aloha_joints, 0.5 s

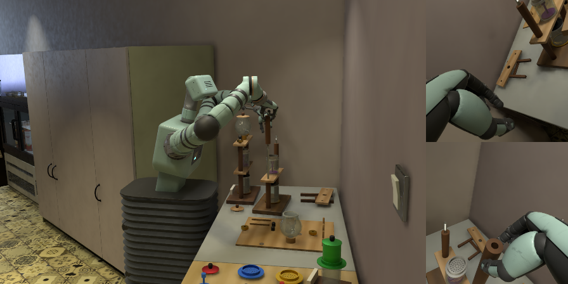R joints 110 81 -52 111 136 -82 76, 462 -115 413, -17 43 -89, 93 38 1, 8, tips 12 25 104, 13 54 105, 5 37 53. L joints 86 121 -56 128 138 -66 17, 411 318 286, 0 0 -100, -83 55 0, 9, tips 13 -24 105, 13 -55 105, 5 -36 62. Torso joints 162. Base. Camera 626 -1990 697, -21 96 -20, 98 20 -3
[1.508, 2.113, -0.970, 2.232, 2.403, -1.146, 0.289, 0.12, 0.013, -0.024, 0.105, 0.013, -0.055, 0.105, 0.005, -0.036, 0.062, 1.917, 1.406, -0.911, 1.933, 2.372, -1.435, 1.320, 0.10, 0.012, 0.025, 0.104, 0.013, 0.054, 0.105, 0.005, 0.037, 0.053, 0.162, 0.000, 0.000, 0.000]

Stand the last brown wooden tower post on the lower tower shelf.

[1.508, 2.112, -0.970, 2.232, 2.403, -1.146, 0.289, 0.12, 0.013, -0.023, 0.105, 0.013, -0.055, 0.105, 0.005, -0.036, 0.063, 1.799, 1.438, -0.910, 2.044, 2.257, -1.310, 1.297, 0.00, 0.013, 0.033, 0.102, 0.014, 0.046, 0.103, 0.005, 0.037, 0.053, 0.162, 0.000, 0.000, 0.000]
